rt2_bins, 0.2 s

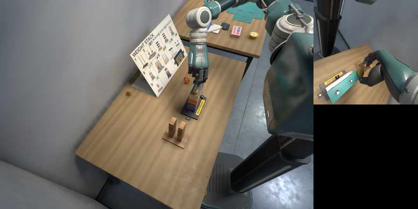R 296 -184 297, 0 0 -100, -24 97 0, 41, tips 15 18 124, 24 73 125, 6 73 125, -10 40 66, -21 39 59. Base. Camera 338 371 868, 15 -55 -82, -98 -21 -4

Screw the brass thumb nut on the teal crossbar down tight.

0 129 124 128 129 128 188 155 128 129 128 128 128 128 128 128 128 128 128 128 128 128 128 128 128 128
